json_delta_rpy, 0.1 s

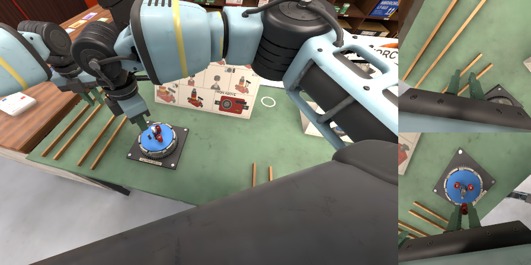R 497 62 138, -1 0 -100, -94 -35 1, 15. L 684 221 100, 0 1 -100, -3 -100 -1, 21. Base. Camera 203 -21 478, 53 -16 -83, -30 -95 0

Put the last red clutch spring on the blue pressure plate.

{"right": {"position": {"x": 3.1, "y": 0.0, "z": -10.0}, "rotation": {"roll": -0.1, "pitch": -0.5, "yaw": 0.0}, "grip": 0.07}}
